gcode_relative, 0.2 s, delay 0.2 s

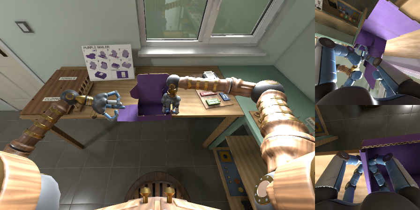R 617 -91 840, 0 0 -100, 75 66 0, 12, tips 0 -19 171, 13 1 170, 4 12 169, -12 -5 169. L 569 230 948, 18 -82 -55, 33 58 -75, 14, tips 0 0 179, 34 0 132, 0 -34 132, -34 0 132. Base. Head 0 52. Camera 110 2 1563, 61 0 -79, 0 -100 0

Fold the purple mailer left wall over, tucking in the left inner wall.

T1 G91 G1 X0.0 Y0.0 Z0.0 A0.0 B0.0 C0.0 S0.0
T2 G91 G1 X-21.1 Y2.8 Z-24.4 A-0.2 B0.7 C4.0 S14.4
